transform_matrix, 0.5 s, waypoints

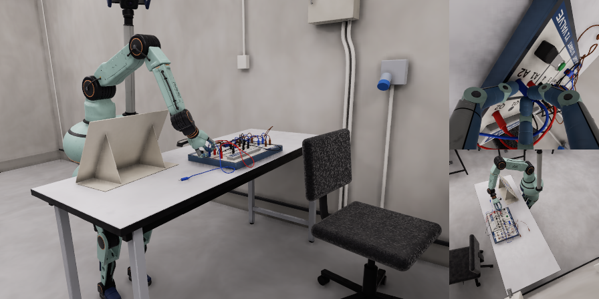R 453 245 813, -10 71 -70, -10 69 71, 11, tips 0 -17 146, 8 9 143, -9 8 143. Base. Camera 1478 -846 1174, -63 74 -23, 77 64 -3
matrix: -0.990 -0.099 -0.101 0.453 -0.142 0.693 0.707 0.245 0.000 0.714 -0.700 0.813; gripper: 0.011; thumb: 0.000 -0.017 0.146; index: 0.008 0.009 0.143; middle: -0.009 0.008 0.143
base: 0.000 0.000 0.000

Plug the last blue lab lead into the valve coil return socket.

matrix: -0.990 -0.098 -0.103 0.453 -0.142 0.700 0.699 0.247 0.004 0.707 -0.707 0.820; gripper: 0.022; thumb: 0.000 -0.018 0.146; index: 0.018 0.008 0.148; middle: -0.018 0.009 0.147
